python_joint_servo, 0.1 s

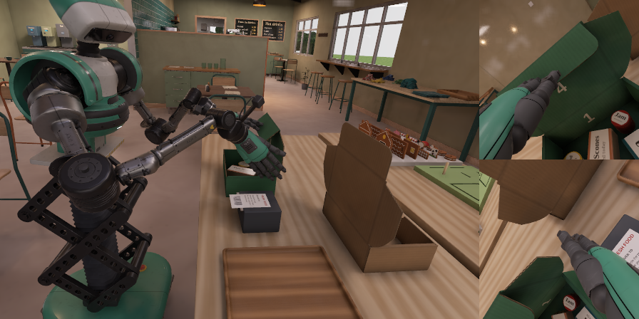R joints 50 49 -40 108 59 -59 127, 590 -111 1011, 35 89 -29, 58 -45 -68, 30, tips 56 103 75, 27 143 97, 4 154 102, -18 145 97, -40 120 89. L joints 28 17 -33 127 -7 -87 37, 510 79 968, 36 0 -93, -93 1 -36, 28, tips 57 -104 74, 26 -136 104, 4 -156 98, -18 -141 103, -40 -123 85. Torso joints 254. Base. Camera 457 -936 1315, 6 92 -39, 100 -5 5
right.servo_j([0.873, 0.854, -0.705, 1.889, 1.026, -1.024, 2.215])
right.gripper.move(0.030)
right.move_thumb(0.056, 0.103, 0.075)
right.move_index(0.027, 0.143, 0.097)
right.move_middle(0.004, 0.154, 0.102)
right.move_ring(-0.018, 0.145, 0.097)
right.move_little(-0.040, 0.120, 0.089)
left.servo_j([0.487, 0.305, -0.584, 2.209, -0.126, -1.523, 0.640])
left.gripper.move(0.028)
left.move_thumb(0.057, -0.104, 0.074)
left.move_index(0.026, -0.136, 0.104)
left.move_middle(0.004, -0.156, 0.098)
left.move_ring(-0.018, -0.141, 0.103)
left.move_little(-0.040, -0.123, 0.085)
torso.move(0.254)
base.move(0.000, 0.000, 0.000)

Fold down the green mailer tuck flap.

right.servo_j([0.872, 0.856, -0.704, 1.892, 1.027, -1.024, 2.216])
right.move_thumb(0.056, 0.104, 0.075)
right.move_ring(-0.018, 0.145, 0.098)
right.move_little(-0.040, 0.123, 0.085)
left.servo_j([0.481, 0.306, -0.583, 2.213, -0.129, -1.518, 0.642])
left.move_thumb(0.056, -0.104, 0.074)
left.move_index(0.027, -0.142, 0.099)
left.move_middle(0.005, -0.152, 0.104)
left.move_ring(-0.017, -0.141, 0.101)
left.move_little(-0.040, -0.123, 0.086)
